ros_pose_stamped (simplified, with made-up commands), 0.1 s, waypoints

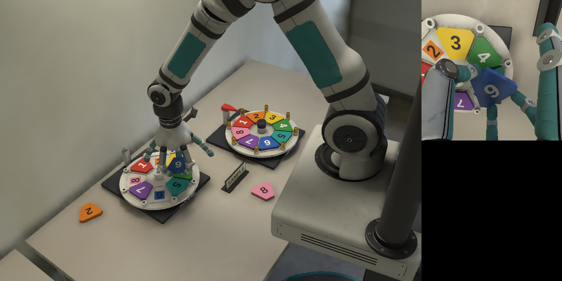R 514 29 120, 0 -1 -100, -49 87 -1, 62, tips 0 -38 147, 94 -31 143, 23 32 147, -23 32 146, -93 -30 143. Base. Camera -21 733 912, 40 -66 -63, -89 -46 -7
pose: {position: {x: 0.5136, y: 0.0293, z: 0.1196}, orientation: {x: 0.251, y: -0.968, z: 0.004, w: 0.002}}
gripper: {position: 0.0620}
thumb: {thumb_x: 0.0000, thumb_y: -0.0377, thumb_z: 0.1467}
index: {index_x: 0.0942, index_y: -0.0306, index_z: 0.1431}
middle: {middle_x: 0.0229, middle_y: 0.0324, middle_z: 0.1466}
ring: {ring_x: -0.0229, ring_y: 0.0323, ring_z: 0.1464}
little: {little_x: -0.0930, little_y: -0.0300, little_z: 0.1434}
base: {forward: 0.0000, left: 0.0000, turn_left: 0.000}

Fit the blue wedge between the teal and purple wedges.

pose: {position: {x: 0.5416, y: 0.0946, z: 0.1011}, orientation: {x: 0.274, y: -0.962, z: -0.001, w: -0.001}}
gripper: {position: 0.0456}
thumb: {thumb_x: 0.0000, thumb_y: -0.0315, thumb_z: 0.1447}
index: {index_x: 0.0941, index_y: -0.0307, index_z: 0.1431}
middle: {middle_x: 0.0203, middle_y: 0.0284, middle_z: 0.1451}
ring: {ring_x: -0.0207, ring_y: 0.0274, ring_z: 0.1452}
little: {little_x: -0.0929, little_y: -0.0299, little_z: 0.1434}
